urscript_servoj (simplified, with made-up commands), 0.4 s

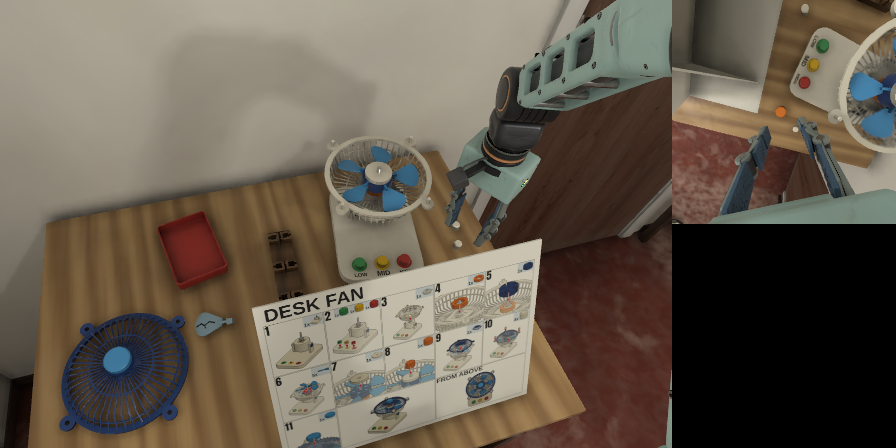R joints 10 41 -4 99 4 40 -140, 528 -113 158, 0 0 -100, 82 57 0, 50. Torso joints 443. Base. Camera 124 242 807, 56 -16 -81, -21 -98 4
servoj([0.1719, 0.7195, -0.0686, 1.7332, 0.0707, 0.6940, -2.4518])
rq_move(163)
set_torso([0.443])
set_base([0.000, 0.000, 0.0000])

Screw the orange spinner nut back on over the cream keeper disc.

servoj([0.1926, 0.8896, -0.0589, 1.7295, 0.0948, 0.5252, -2.5112])
